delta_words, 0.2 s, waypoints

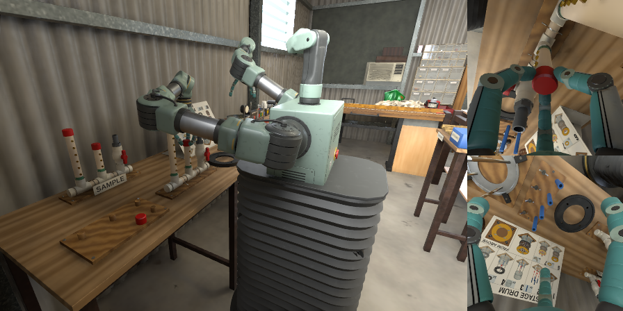R 66 137 1336, 0 100 0, -49 0 -87, 142, tips 0 -82 147, 71 41 147, -71 41 147. L -200 294 948, -1 100 0, -88 -1 -48, 26, tips 0 21 146, 18 -11 145, -18 -11 146. Base. Camera 482, 0 35 94, 100 0 0

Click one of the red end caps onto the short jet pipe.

R right 0 tipaway 0 L down 1 close 15t500480490i476514485m525514485 B500500500
